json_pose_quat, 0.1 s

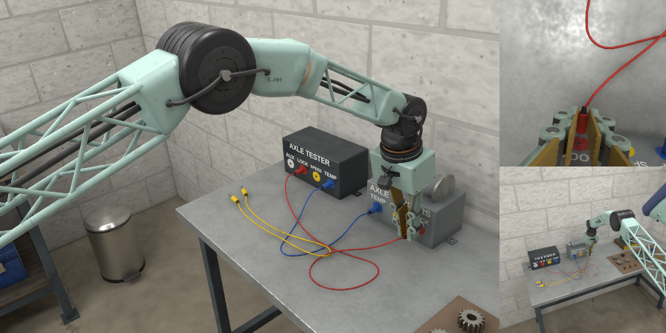R 1137 -44 70, 17 0 -98, 1 100 0, 14. Base. Camera 347 -608 786, 46 75 -47, 81 -57 -11
{"arm": {"position": [1.137, -0.044, 0.070], "rotation": [0.087, 0.007, 0.996, -0.001], "gripper": 0.014}, "base": [0.000, 0.000, 0.000]}

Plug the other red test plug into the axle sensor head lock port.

{"arm": {"position": [1.152, -0.044, 0.069], "rotation": [0.093, 0.007, 0.996, -0.001], "gripper": 0.000}}
